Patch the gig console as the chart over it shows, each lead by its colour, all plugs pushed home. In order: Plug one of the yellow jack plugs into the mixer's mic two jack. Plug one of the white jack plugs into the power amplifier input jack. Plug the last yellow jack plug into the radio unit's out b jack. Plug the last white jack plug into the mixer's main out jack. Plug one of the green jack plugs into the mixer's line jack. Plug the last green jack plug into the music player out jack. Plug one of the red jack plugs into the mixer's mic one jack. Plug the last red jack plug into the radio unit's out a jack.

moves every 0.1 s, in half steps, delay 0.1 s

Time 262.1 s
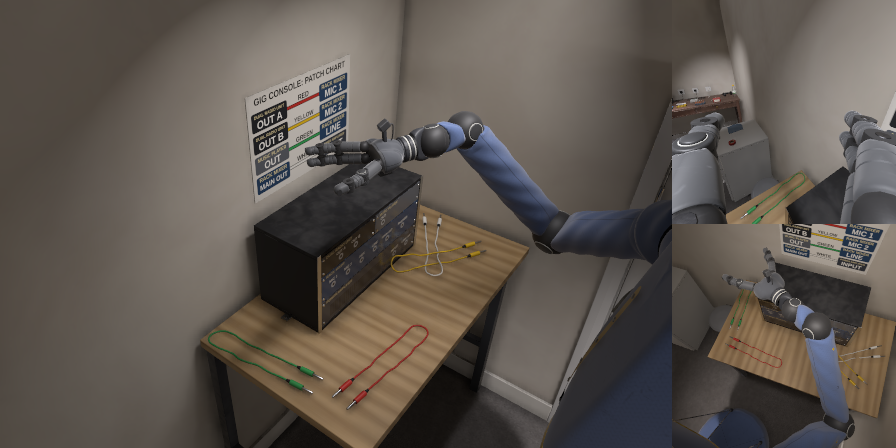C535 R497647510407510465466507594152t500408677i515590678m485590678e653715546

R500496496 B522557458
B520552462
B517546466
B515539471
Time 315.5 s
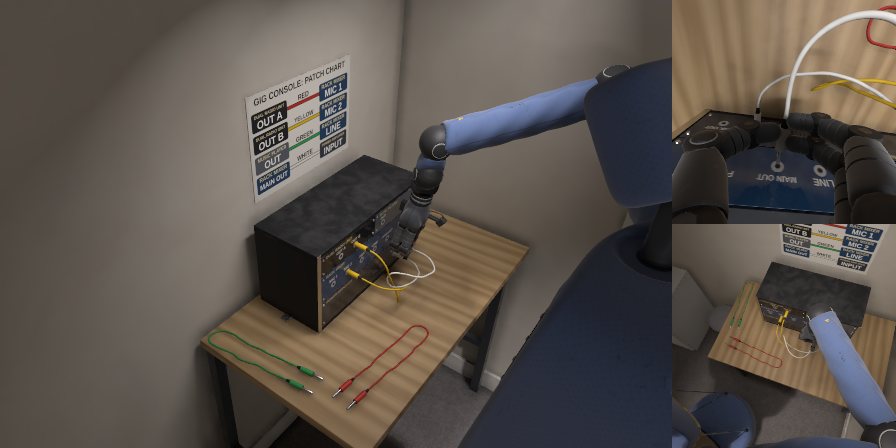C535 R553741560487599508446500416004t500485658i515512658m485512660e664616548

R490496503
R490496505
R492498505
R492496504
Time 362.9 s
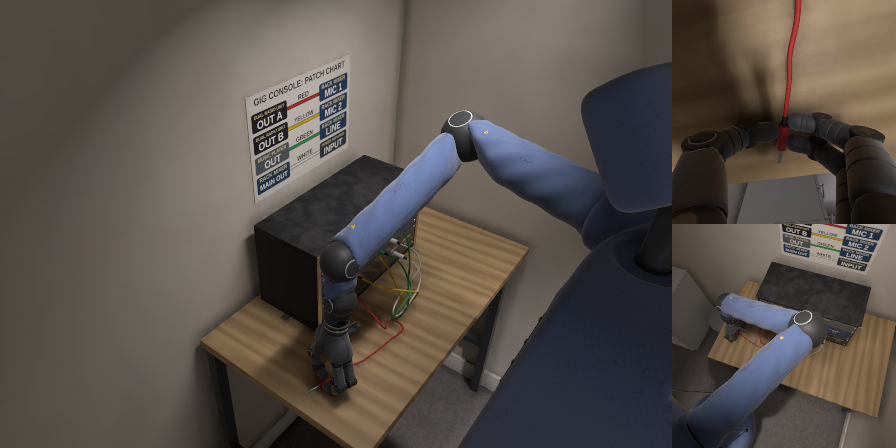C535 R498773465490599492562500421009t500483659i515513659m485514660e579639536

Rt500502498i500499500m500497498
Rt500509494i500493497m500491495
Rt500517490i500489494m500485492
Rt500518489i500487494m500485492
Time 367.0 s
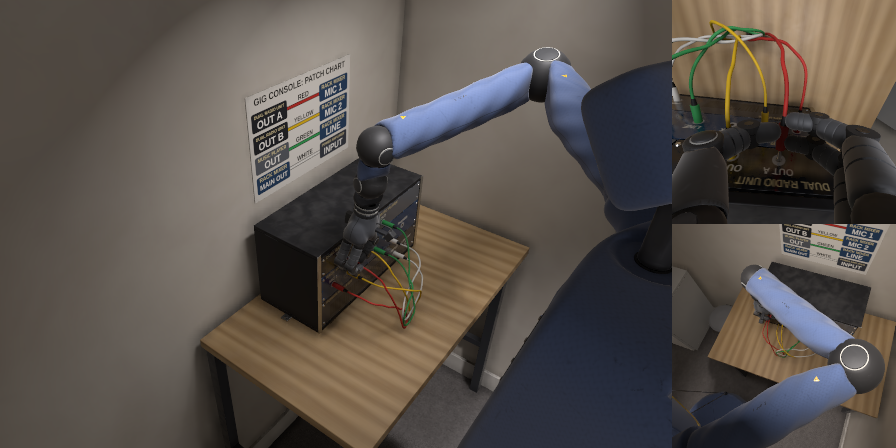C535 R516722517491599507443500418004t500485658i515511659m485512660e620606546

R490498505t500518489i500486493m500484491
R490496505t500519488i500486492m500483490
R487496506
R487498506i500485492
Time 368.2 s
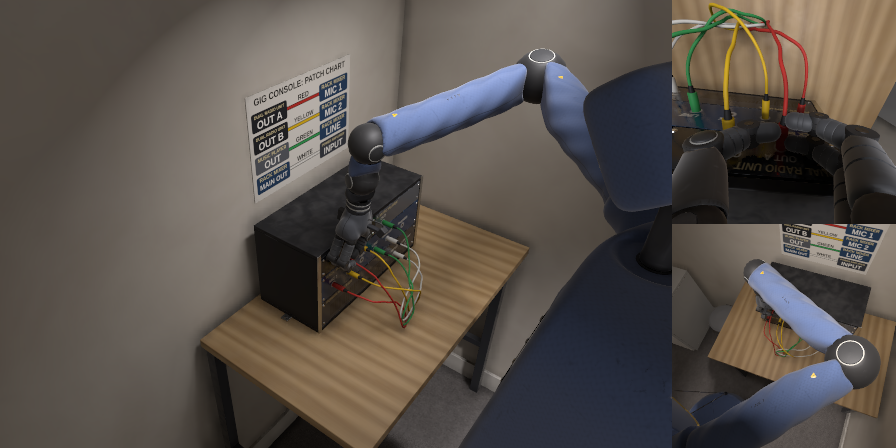C535 R511722521491599507443500418004t500485659i515510659m485512660e617606546

hold
hold
R490496505t500518488i500487492m500484491e499492497
R493496502t500511493i500494495m500492494e500480496
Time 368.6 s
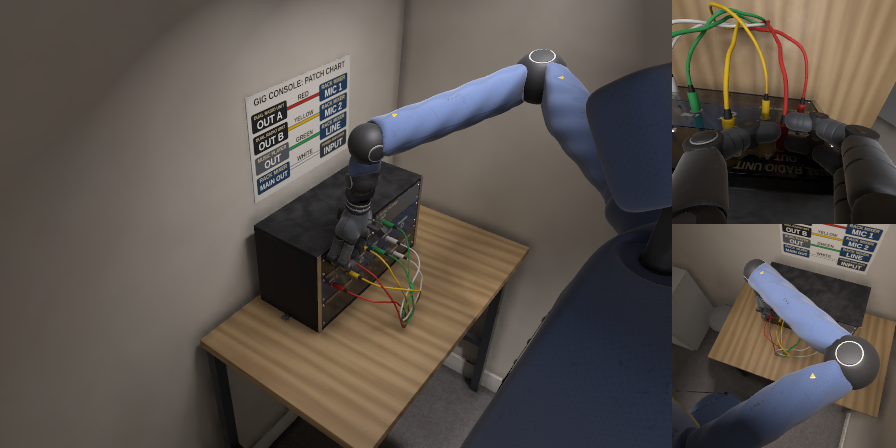C535 R511722521491599507443500418004t500485659i515510659m485512660e617607546

R496496499t500499498i500505499m500504498e498474493
R498494499t500492501i500512501m500511500e498474493
R497494497t500490501i500512502m500511501
Rt500491501m500509501
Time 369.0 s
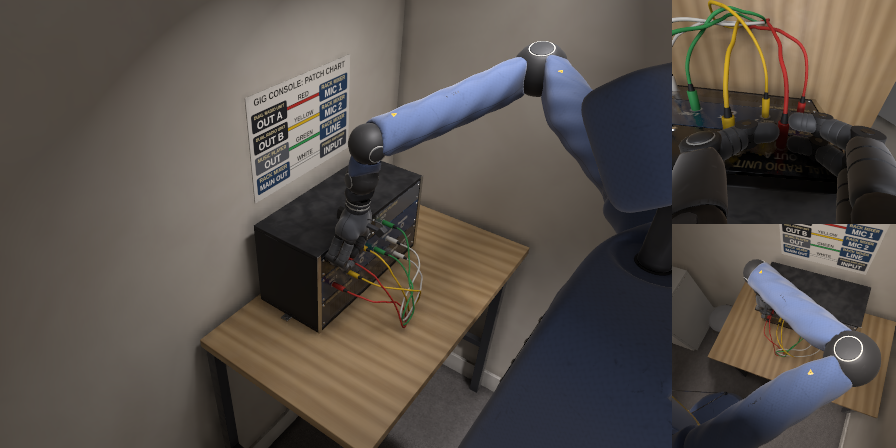C535 R511722521490599507443500418018t500479659i515519660m485519660e616601544

Rt500496500m500503500
Rt500500499i500501500
Rt500501500
hold
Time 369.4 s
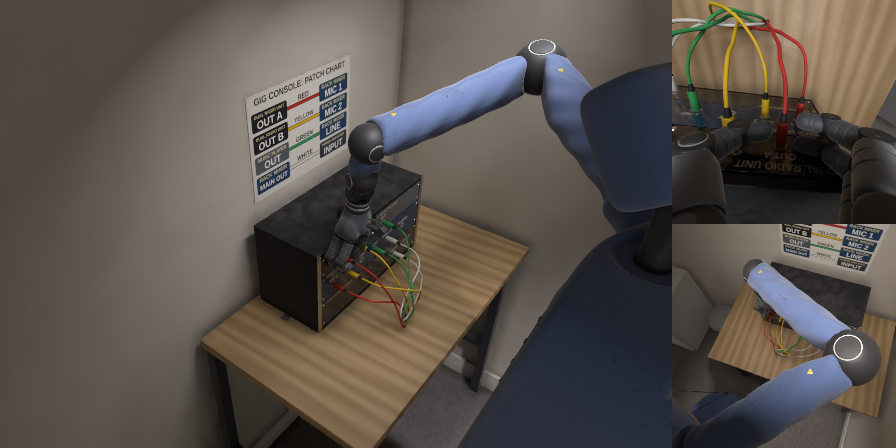C535 R511721521490599507443500418025t500475658i515523660m485523660e616601544

R504486495
R510466489
R519436484
R526410476
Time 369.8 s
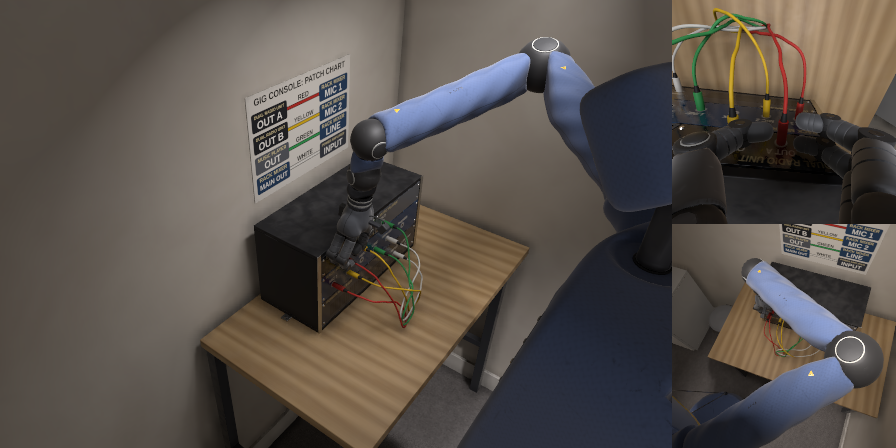C535 R513717520490599507443500418025t500476659i515523660m485523660e618599544

R542406460502500501500t500493500i500507500m500507500e546448491
R566422443505502504500e563450491
R583438431506500507500t500493500i500507500m500508500e575462494
R592446425508500507500t500491504i500510504m500510505e577466492
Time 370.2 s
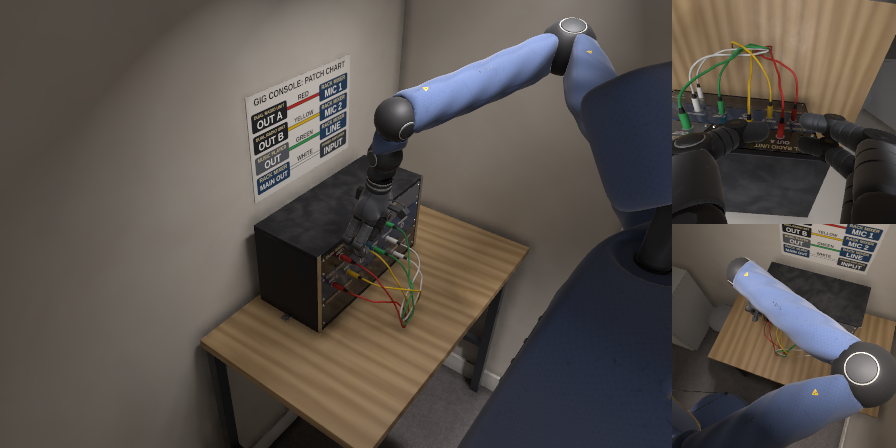C535 R526699509487599511443501418037t500469659i515529660m485529660e632587542

R588450428508500507500t500495500i500505499m500505500e570468490
R578456433507500505500t500493506i500512512m500511512e559472490
R563462444505500504500i500507508m500507508e550466486
R548472458504500501500t500490514i500510514m500510514e538452478
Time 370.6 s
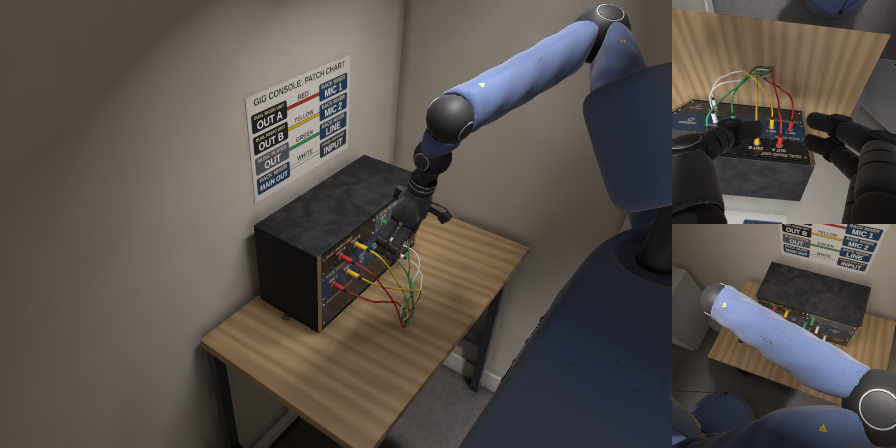C535 R541691498482597516443503418054t500462662i515539667m485539667e642581540

R530480471502500501500t500492512i500505508m500506508e529456479
Ri500504506m500504506e517480489
R502496494
hold
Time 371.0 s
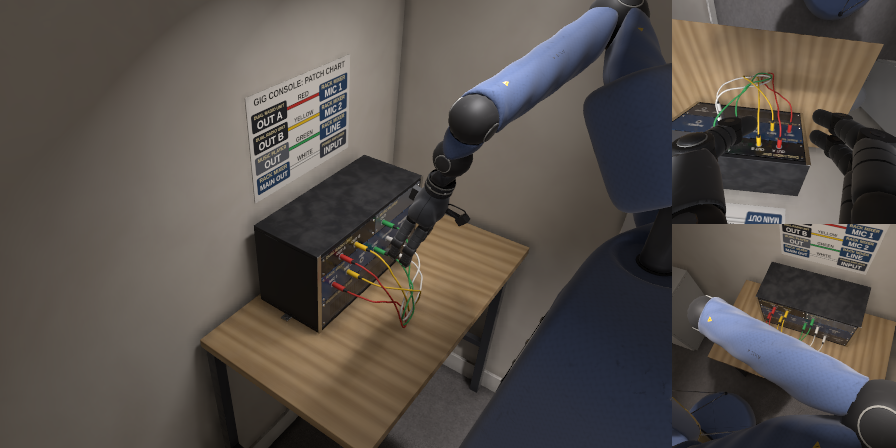C535 R546688493481597518442503418071t500453676i515547678m485547678e646572536

hold
Rt500499500
hold
hold
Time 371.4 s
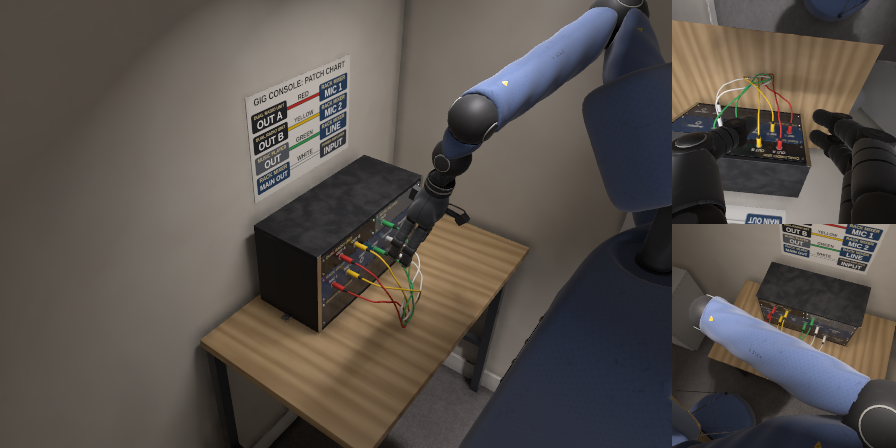C535 R546688494481597517442503418072t500453676i515547678m485547678e646572536

hold
hold
hold
hold
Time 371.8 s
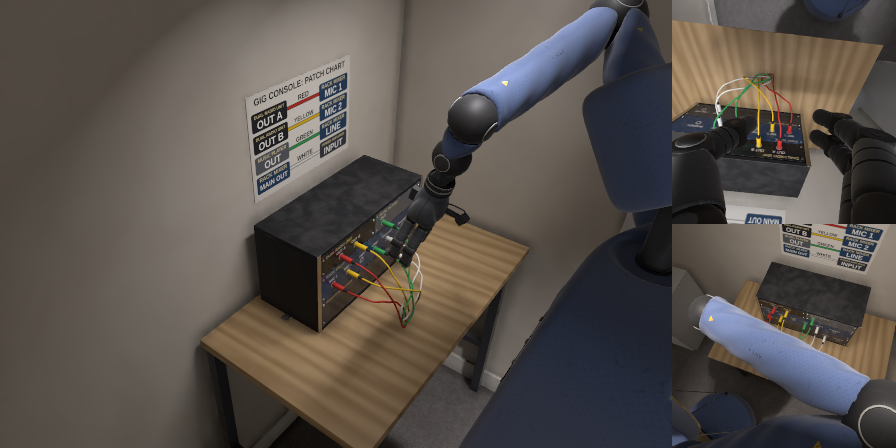C535 R546688494481597517442503418072t500452676i515547678m485547678e646572536

hold
hold
hold
hold
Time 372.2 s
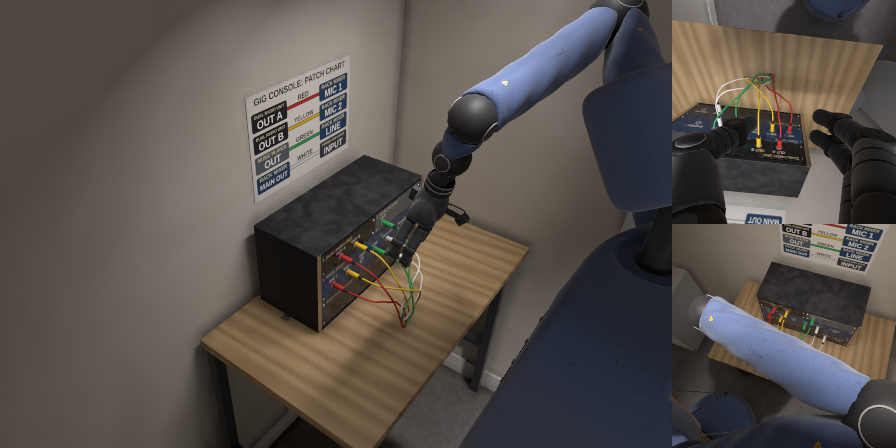C535 R546688494481597517442503418072t500452676i515547678m485547678e646572536

done
